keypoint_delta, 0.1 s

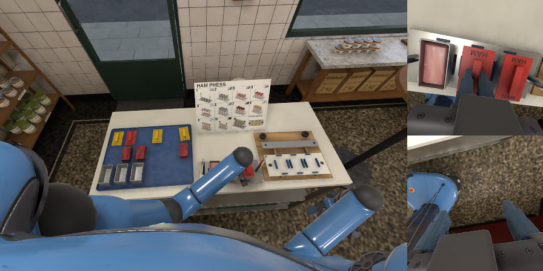R 490 762 127, 0 100 0, 100 0 5, 94. L 139 783 332, -1 97 25, 100 0 5, 13. Base. Camera 1744, 0 84 55, 100 0 0

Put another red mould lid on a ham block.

R500500500 L500507499493499502507499502
